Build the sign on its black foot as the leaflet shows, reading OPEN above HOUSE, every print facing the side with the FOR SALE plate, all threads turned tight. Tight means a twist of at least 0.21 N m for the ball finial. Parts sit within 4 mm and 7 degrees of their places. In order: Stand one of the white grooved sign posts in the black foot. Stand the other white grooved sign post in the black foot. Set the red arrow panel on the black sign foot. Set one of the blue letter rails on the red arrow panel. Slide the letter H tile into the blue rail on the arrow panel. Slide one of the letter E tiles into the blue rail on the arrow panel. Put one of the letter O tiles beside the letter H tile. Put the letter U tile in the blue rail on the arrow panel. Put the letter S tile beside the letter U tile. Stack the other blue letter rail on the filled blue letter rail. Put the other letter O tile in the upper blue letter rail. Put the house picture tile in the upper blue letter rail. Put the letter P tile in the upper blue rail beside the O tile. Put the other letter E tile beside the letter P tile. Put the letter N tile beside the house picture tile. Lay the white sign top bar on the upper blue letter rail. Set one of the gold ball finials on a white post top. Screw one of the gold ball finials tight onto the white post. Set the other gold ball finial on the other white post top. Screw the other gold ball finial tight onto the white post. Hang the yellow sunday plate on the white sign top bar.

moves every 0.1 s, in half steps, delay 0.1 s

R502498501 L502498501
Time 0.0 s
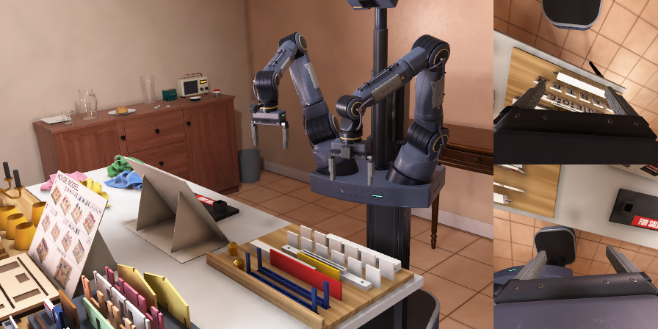C517 R517613672500600500416500555110e548532740 L575629608500600500584500445110e642537633

R502494501 L502494501
R502482501e500482500 L502482501e500484500
R502466501e500466500 L502466501e498466499
R502452501e500456500 L502454501e500456500
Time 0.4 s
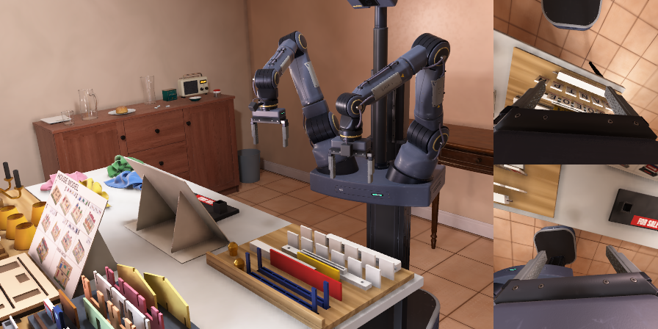C517 R517609672500600500416500555110e548529741 L575624608500600500584500445110e642533633

R504448501e500458500 L502450501e502458501
R503450500e500458500 L502448501e502458501
R502456501e500458500 L502454501e502458501
R502458501e498458499 L502458501e500460500
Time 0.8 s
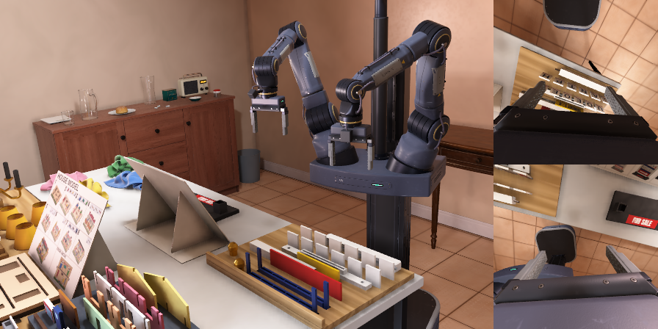C517 R517599672500600500416500555110e548520741 L575614608500600500584500445110e642524633

R502458501e500458500 L502460501e498460499
R502458501e498458499 L503460500e498458499
R503468503e500458497 L504466501e497460497
R504482501e498468496 L503480503e495470496
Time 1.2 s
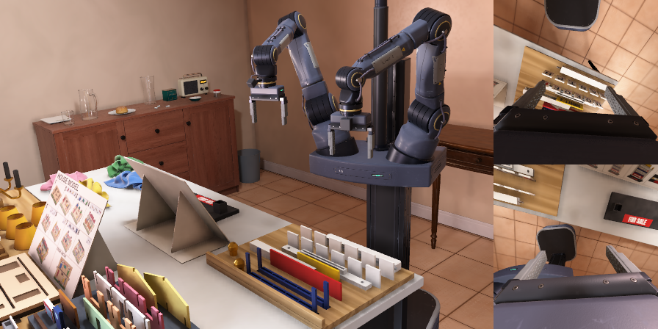C517 R517590672500600500416500555110e548511741 L575606608500600500584500445110e642515633

R502494501
hold
hold
hold
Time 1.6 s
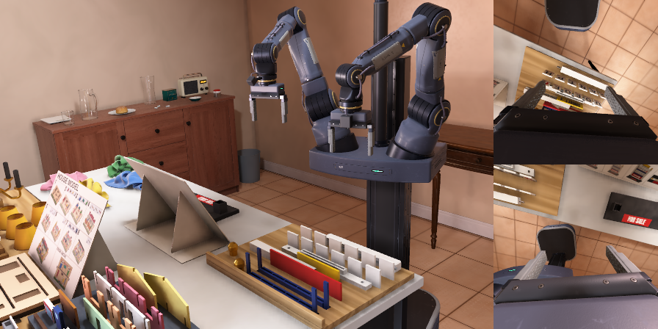C517 R517590672500600500416500555110e548509740 L575605608500600500584500445110e642513633

hold
B500499497
B502495489
B504489479
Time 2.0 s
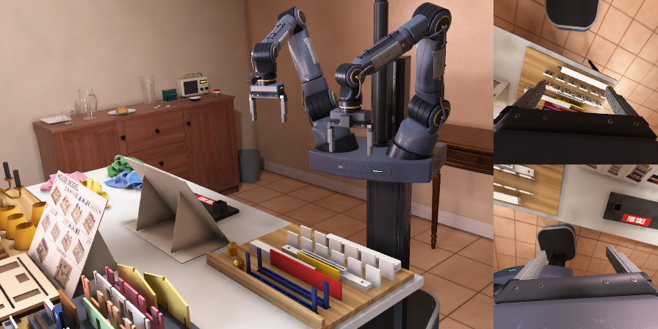C517 R516590673500600500417500556110e547509742 L573605609500600500583500444110e640513633

B505483468
B506478458
B507474450
L501498503 B508470442
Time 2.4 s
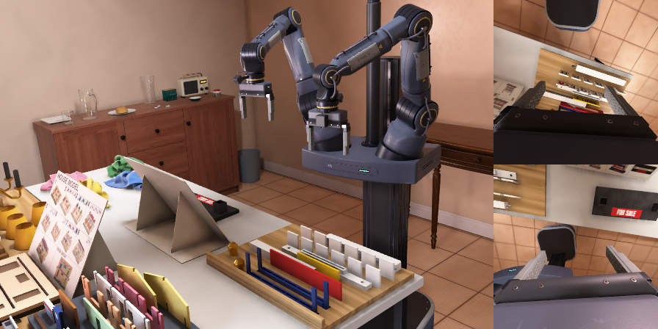C517 R504590689500600500424500566110e543509753 L552605619500600500576500435110e622513634

B508466434
R501498503 B509463427
B509461425
B510460423
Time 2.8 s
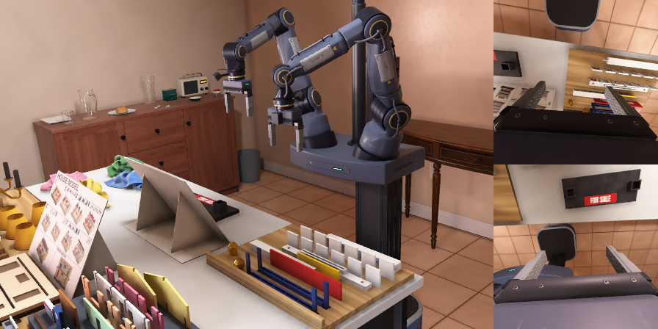C517 R487590721500600500440500580110e539509775 L519605642500600500560500420110e591513642

B510459421
B510459420
B510460423
B509462426
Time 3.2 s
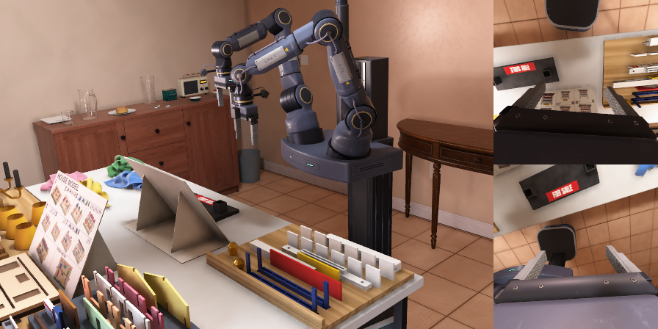C517 R477590759500600500461500592110e540509800 L490605675500600500540500408110e559513658

B509465431
B508468437
B507472445
B506477455
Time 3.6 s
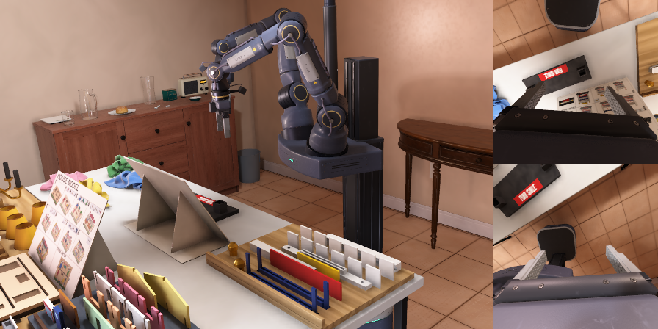C517 R476590792500600500479500598110e546509819 L472605706500600500521500402110e537513676

B506481463
B504486473
B502492484
hold
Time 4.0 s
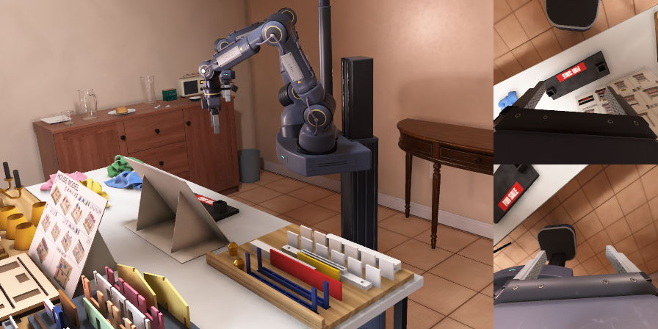C517 R477590806500600500487500599110e549509827 L466605721500600500513500401110e529513686

hold
hold
hold
hold
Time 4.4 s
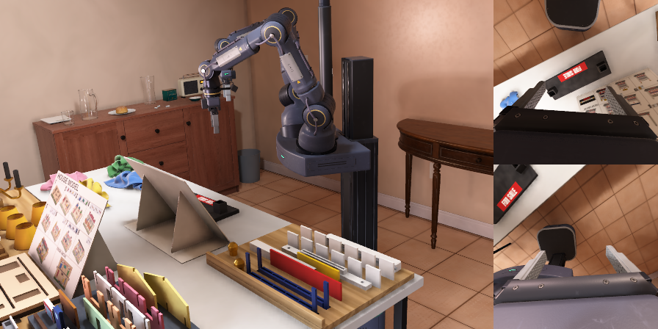C517 R477590805500600500487500599110e549509827 L466605720500600500513500401110e528513686

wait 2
E504500
E521502
E551505
E585508
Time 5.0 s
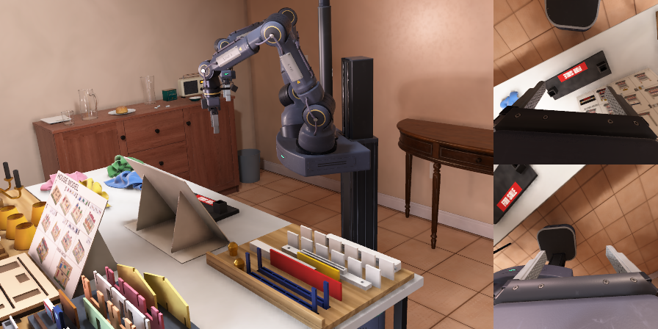C517 R477590805500600500487500599110e549509827 L466605720500600500513500401110e528513686

E614511
E633512
E638513
E630512
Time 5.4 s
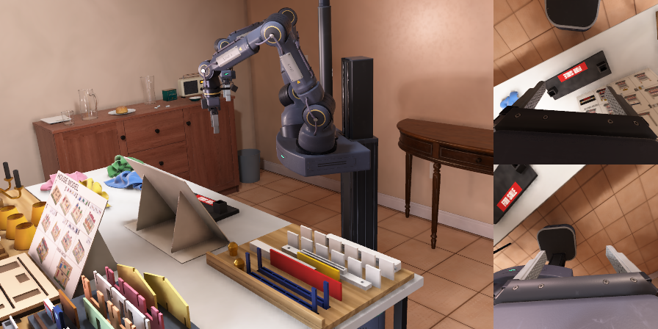C517 R477590805500600500487500599110e549509827 L466605720500600500513500401110e528513686

E607510
E573507
hold
hold
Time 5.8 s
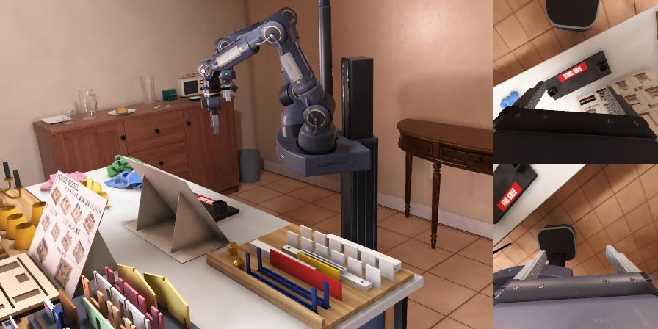C517 R477590805500600500487500599110e549509827 L466605720500600500513500401110e528513686

hold
hold
hold
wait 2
R505492506 L503490494
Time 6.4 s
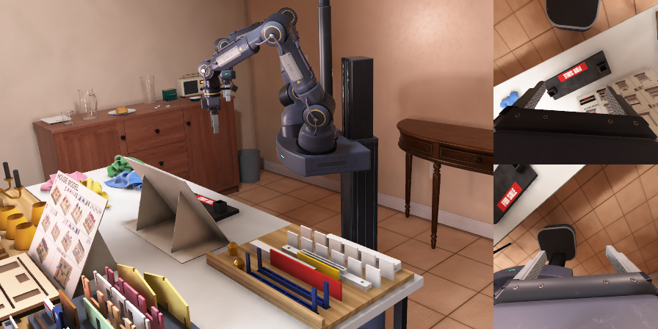C517 R477590805500600500487500599110e549509827 L466605720500600500513500401110e528513686

R509488516500502500500 L506482486
R515494532500510500500 L514484468500496500500
R523508546500518500500 L521492446500492497500
R531522561500526500500 L528508426502484496500
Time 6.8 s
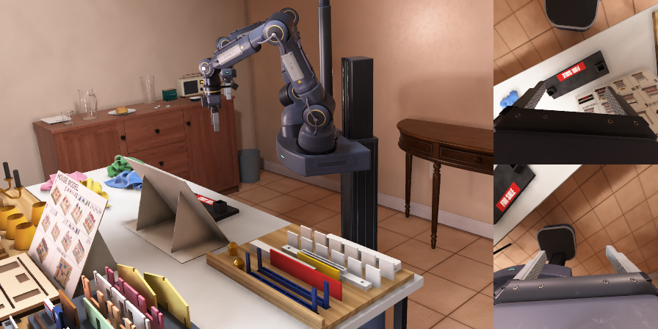C517 R479589811500600500492500600110e554509828 L468603716500600500515500401110e533512682

R535534571500530500500 L531522415502474493500
R536542578500534500500 L536534408503462492500
R536544581501538501500 L536538408503454489460
R536544578501538501500 L536540405505450487460
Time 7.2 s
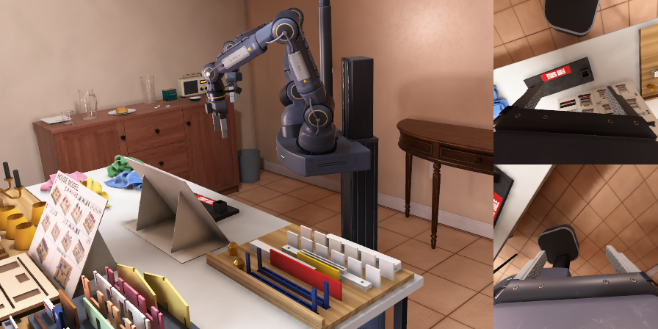C517 R486597826500600499516501599110e560510829 L475608697506600503537500407110e537512676

R533544570500534500500 L536540408506452489460
R527542557501526499500 L536540408506452492500
R522540545501520499500 L534542407506450492460
R514532528501512501500 L534542407509450492460
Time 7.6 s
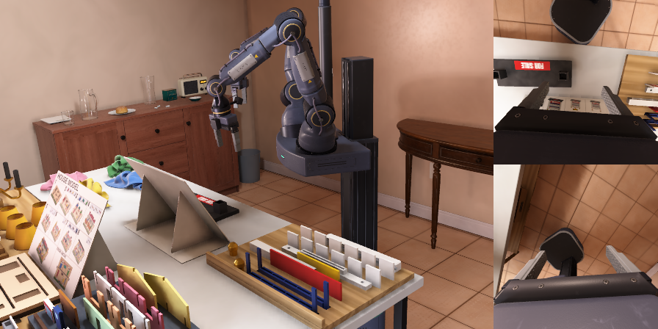C517 R492606840500600499538500592110e559509828 L482617677511599511568500427083e538513670

R509524513501504501500 L533540408509452492463
R506512503 L534540407510452493500
L534540407512450495500
L531540409510452496500
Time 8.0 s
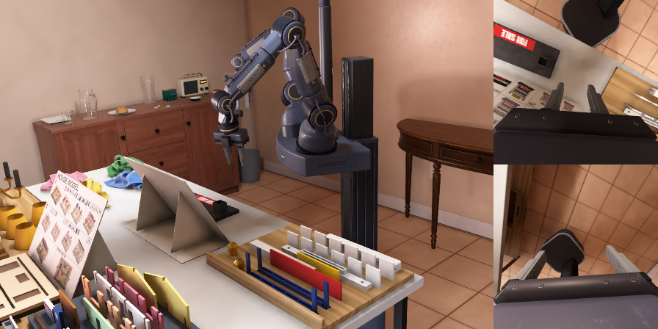C517 R494611843500600500541500591110e557509827 L488626657511597523590500457039e536517663

L531540409510452496500
L531540409511450498500
L528540409513452499500
L530540408511452501500
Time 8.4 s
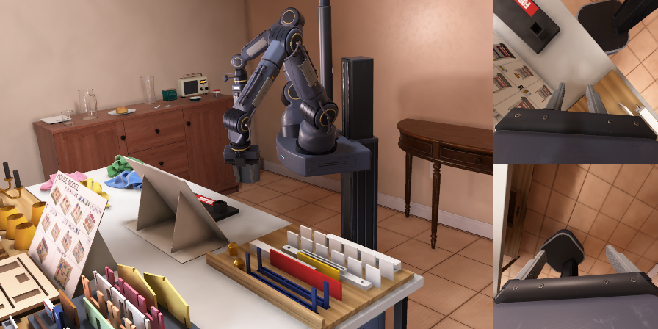C517 R494611843500600500541500591110e557509827 L494635637503594534600500492039e533525653

L530540408511450501500
L529540407511450503500
L526540409511452503500
L527542408510452505500
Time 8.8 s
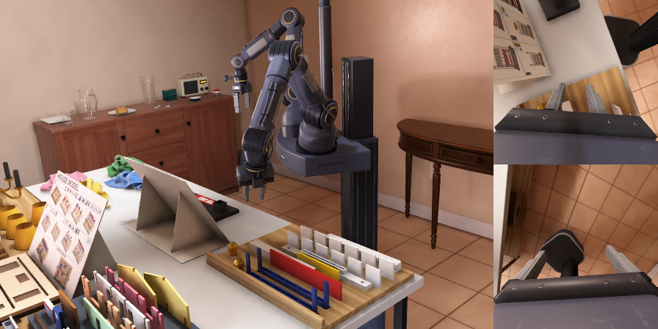C517 R494611843500600500541500591110e557509827 L500644617488590541596500529039e532537640

L526544409510454505500
L527548414507462505500
L524554422504472504500
L517560444503484503500
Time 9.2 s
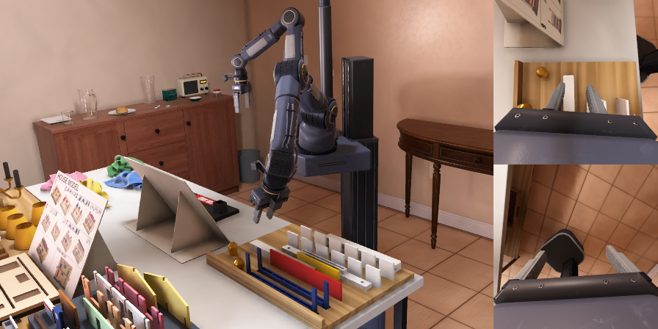C517 R494611843500600500541500591110e557509827 L506655597472587541582499557039e535553628

L510558469
L506544486499498501500
L503526497
L501510501
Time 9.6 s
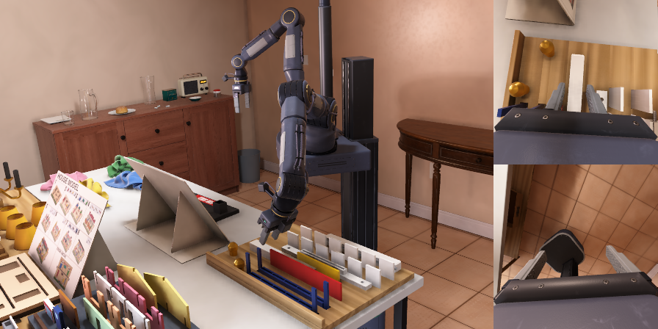C517 R494611843500600500541500591110e557509827 L508666590469586540579499561039e536562623

L500502503
hold
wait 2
R503500503
R503500506 L503496503
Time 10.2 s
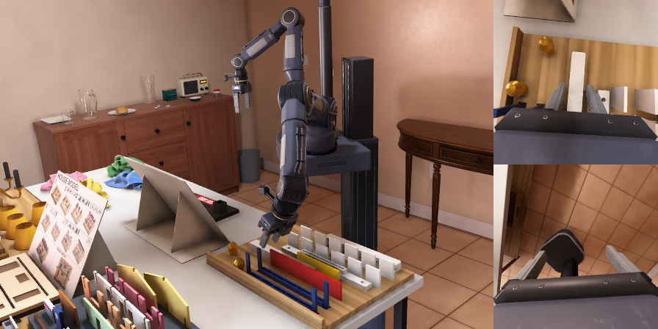C517 R494611843500600500541500591110e557509827 L507667591469586540579500561039e536563623

hold
hold
hold
L503508503
L503520503
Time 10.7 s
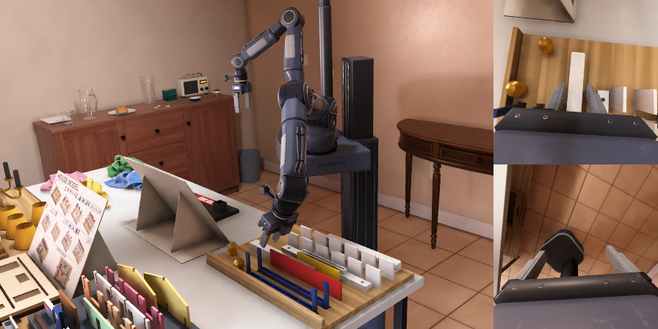C517 R494611843500600500541500591110e557509827 L508667591469586540579500561039e536563623

L501530501
L503536500
L503534500
L501524501499500501461
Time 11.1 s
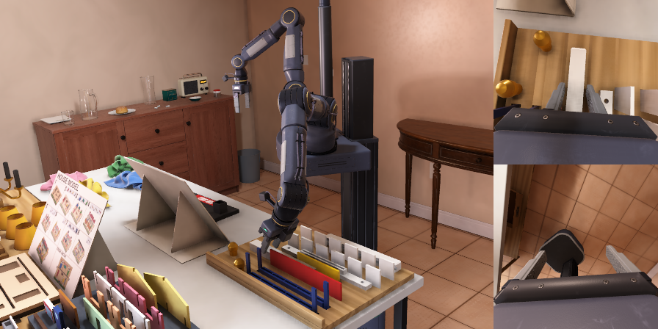C517 R494611843500600500541500591110e557509827 L508674591469586540579500561039e536569622

L501512501
hold
hold
L501498501
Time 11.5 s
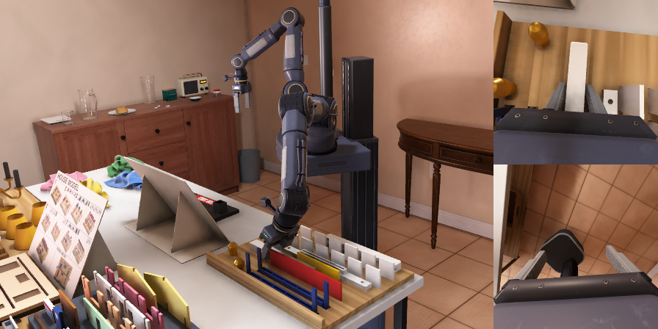C517 R494611843500600500541500591110e557509827 L508677591469586540579500561032e536570621

hold
L501496501
L501490501
L501478501
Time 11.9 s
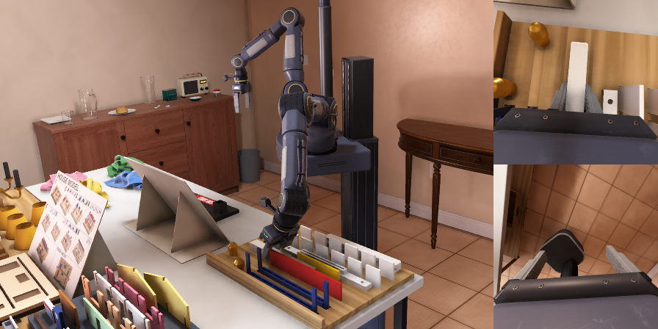C517 R494611843500600500541500591110e557509827 L508676591469586540579500561029e536569621

L501460501
L500444503499500499500
L497424511499502499500
L489412524497504497500
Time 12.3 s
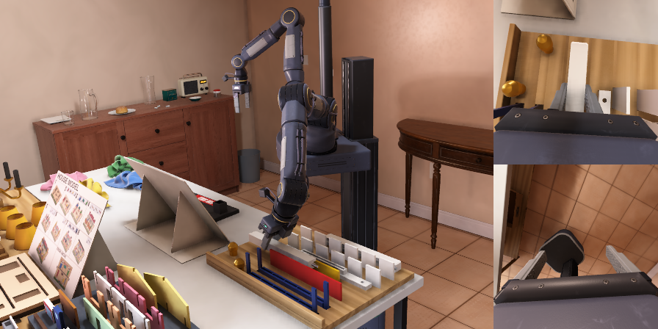C517 R494611843500600500541500591110e557509827 L507665592470587539579500561029e536560624

L471414540492510494500
L455424557486516491500
L447440567481522488500
L443450571477526486500
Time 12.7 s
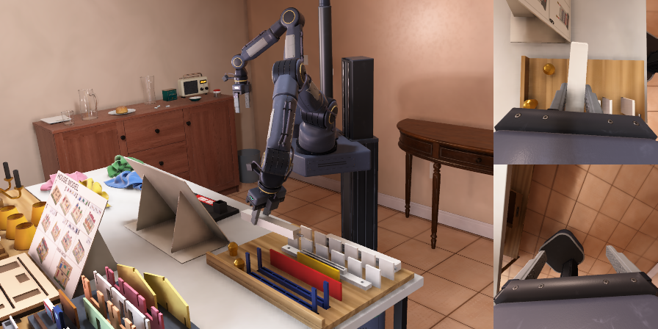C517 R494611843500600500541500591110e557509827 L499649602479592533586501552029e531542636

L438456575475530485500
L438464575474528486500
L435470578472528490500
L435474580472528490500
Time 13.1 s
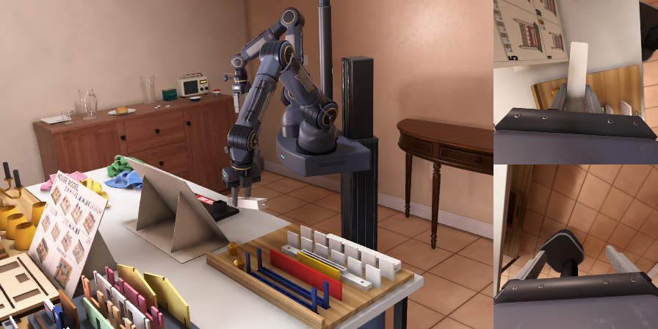C517 R494611843500600500541500591110e557509827 L485641619494598517595500532029e524530653

L438476581472528493500
L436480585472528493500
L441484583472528496500
L441486583473528497500
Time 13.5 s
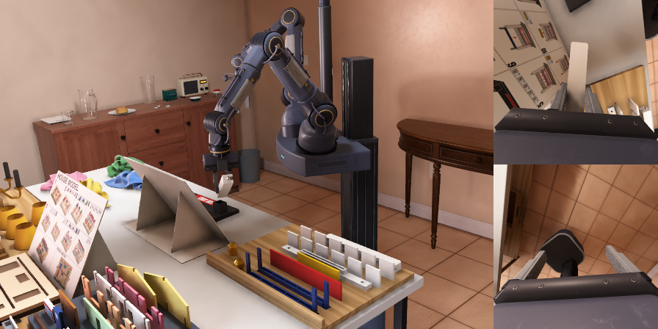C517 R494611843500600500541500591110e557509827 L471637637500600496599500511029e517524671

L441486586472526499500
L442488588470526500500
L443490592472528501500
L446490589473526503500
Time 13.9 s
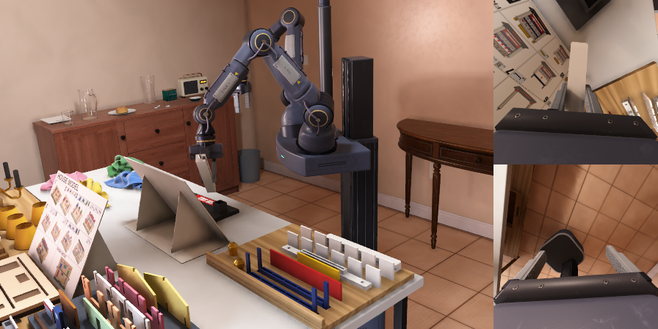C517 R494611844500600500541500591110e557509827 L458635656498597475600500491029e511524692

L447490591473526506500
L447490594473528506500
L449492595471528507500
L450492597471528510500
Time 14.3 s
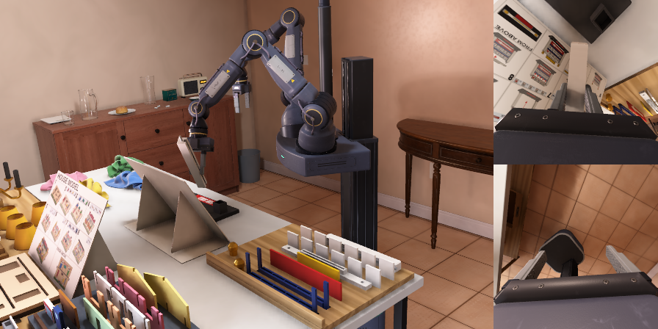C517 R494611844500600500541500591110e557509827 L446634676487590457596500471029e509527716

L453494600473528511500
L454494601473528511500
R503498497 L457496598474528513500
L458496600475528514500
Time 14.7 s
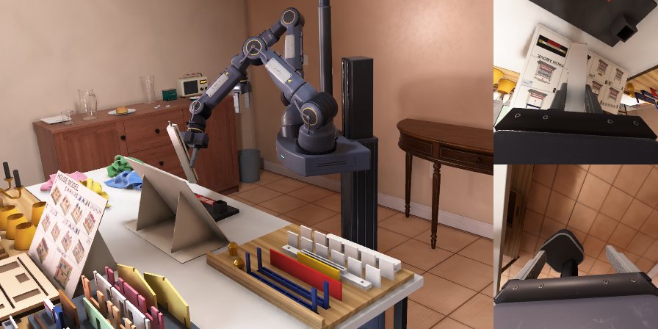C517 R494611844500600500541500591110e557509827 L436633698469578445587500451029e513536739

L460498601475530517500
L461500603475530520500
L462502604475530520500
L463506602479528519500
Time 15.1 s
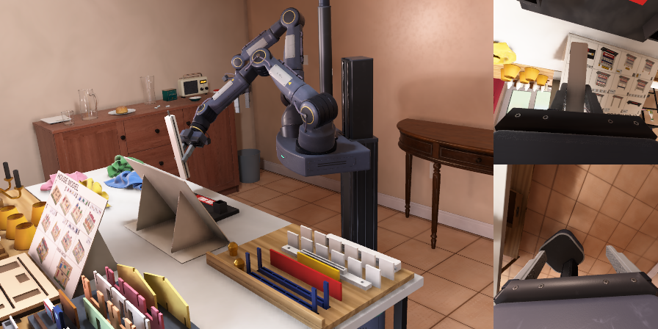C517 R494611844500600500541500591110e558509827 L427633722447561441574500433029e521551760

L463516593485522516500
L465526583489516512500
L473538560
L484544533498504504500
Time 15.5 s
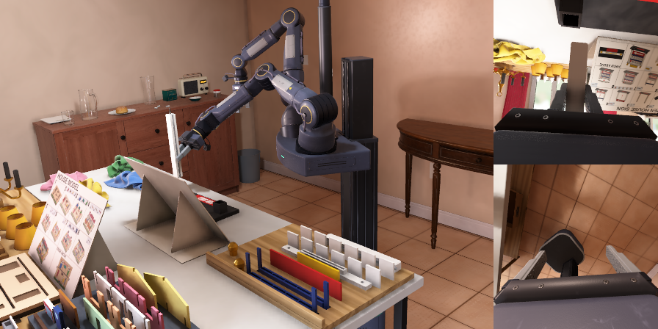C517 R494611844500600500541500591110e557509827 L419639740435551443566500425029e523566768

L494538514
L501524504
L503512500
hold
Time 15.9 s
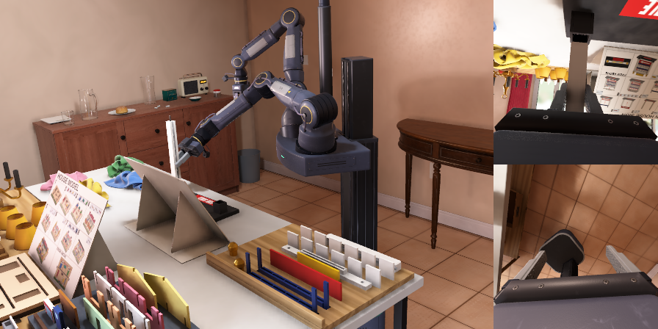C517 R494611844500600500541500591110e558509827 L418645742434550443565500424029e522572769

hold
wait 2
L503498497
L503498494
hold
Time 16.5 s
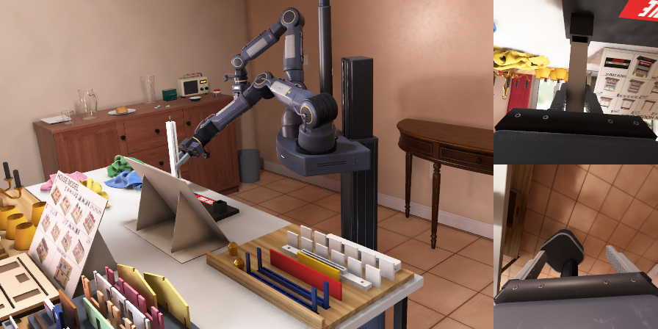C517 R494611844500600500541500591110e558509827 L418645741434550443565500424029e522572769

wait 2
L501498499
L499502496501500499500
L500506494
L502508496
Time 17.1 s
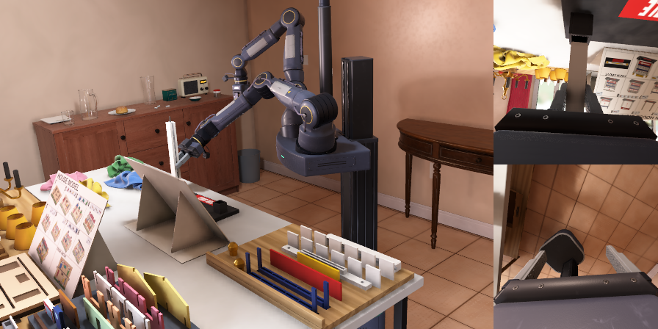C517 R494611844500600500541500591110e557509827 L418646741435551444565500424029e521572768

L503508497
L501508499
L501510499
L503510497
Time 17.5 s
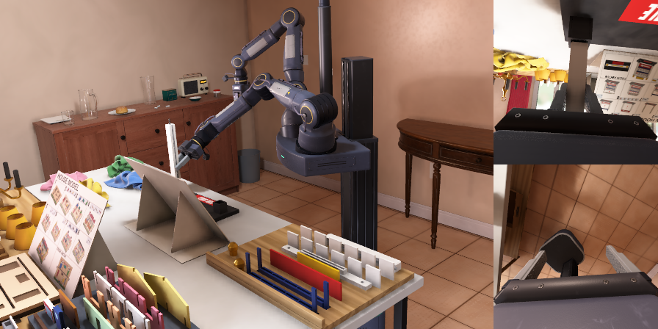C517 R494611844500600500541500591110e558509827 L418648741435551444565500424029e520574768

L503510497
L502508496
L501508499
L501508499
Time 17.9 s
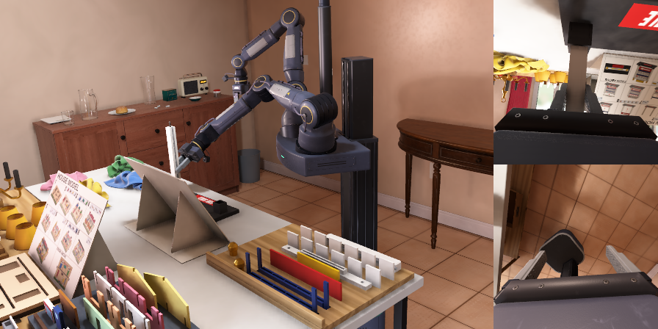C517 R494611844500600500541500591110e558509827 L418651741435551444565500424029e520576769

L501510499
L503508497
L503510497
L501508499
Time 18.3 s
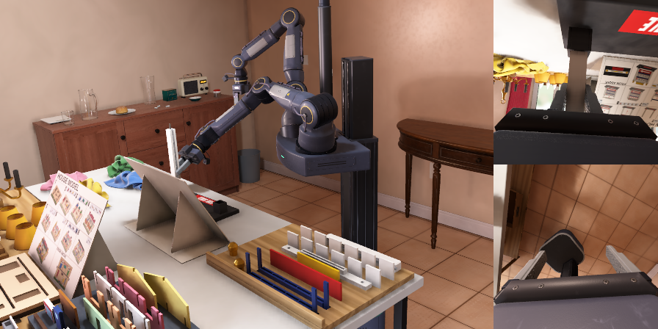C517 R494611844500600500541500591110e558509827 L418653741435551444565501424029e520578769

L500508497
L502508496
L502510496
L503510497
